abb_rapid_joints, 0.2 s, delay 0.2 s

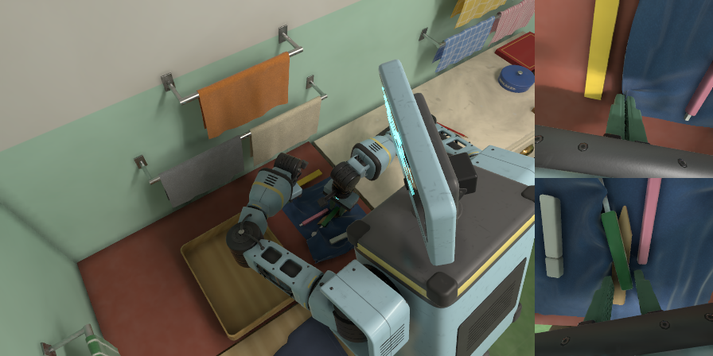R joints 88 25 -90 114 66 -89 -12, 373 -61 27, 0 0 -100, 98 18 0, 29. L joints 94 17 -88 82 -107 85 -29, 514 55 32, 0 0 -100, -100 9 0, 2. Torso joints 445. Base. Camera -16 511 1220, 45 -32 -83, -61 -79 -3
T_ROB_R: MoveAbsJ [88.2,25.3,-90.3,113.6,66.0,-89.1,-12.0], vmax, fine, tool0;
T_ROB_R: g_MoveTo 28.9;
T_ROB_L: MoveAbsJ [93.8,16.9,-87.7,82.0,-106.8,84.6,-29.5], vmax, fine, tool0;
T_ROB_L: g_MoveTo 1.9;
Set_torso [444.5];
Set_base [0.0,0.0,0.0];

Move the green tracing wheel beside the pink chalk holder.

T_ROB_R: MoveAbsJ [87.9,25.2,-90.6,113.3,65.6,-88.9,-12.1], vmax, fine, tool0;
T_ROB_L: g_MoveTo 2.6;
Set_base [0.2,0.1,0.0];
